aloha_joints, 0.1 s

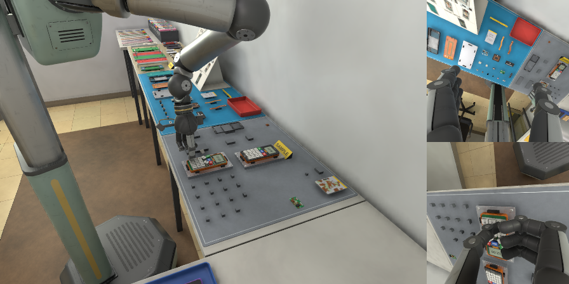R joints 80 41 -128 127 -78 -27 109, 268 -306 45, -11 -32 -94, 32 88 -34, 0, tips 0 0 145, 23 11 108, 0 11 108, -23 11 108. L joints 130 4 -125 74 -72 47 -115, 595 52 430, 0 0 -100, 0 -100 0, 126, tips 0 76 145, 23 -74 147, 0 -74 147, -23 -74 147. Torso joints 882. Base. Camera -113 -866 557, 54 63 -56, 76 -65 0
[2.270, 0.068, -2.186, 1.290, -1.255, 0.815, -2.009, 1.00, 0.000, 0.076, 0.145, 0.023, -0.074, 0.147, 0.000, -0.074, 0.147, -0.023, -0.074, 0.147, 1.399, 0.719, -2.238, 2.212, -1.360, -0.472, 1.902, 0.00, 0.000, 0.000, 0.145, 0.023, 0.011, 0.108, 0.000, 0.011, 0.108, -0.023, 0.011, 0.108, 0.882, 0.000, 0.000, 0.000]

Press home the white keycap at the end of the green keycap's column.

[2.266, 0.059, -2.191, 1.278, -1.255, 0.820, -2.014, 1.00, 0.000, 0.076, 0.145, 0.023, -0.074, 0.147, 0.000, -0.074, 0.147, -0.023, -0.074, 0.147, 1.365, 0.715, -2.243, 2.166, -1.325, -0.495, 1.863, 0.00, 0.000, 0.001, 0.145, 0.023, 0.011, 0.108, 0.000, 0.011, 0.108, -0.023, 0.011, 0.108, 0.881, 0.000, 0.000, 0.000]
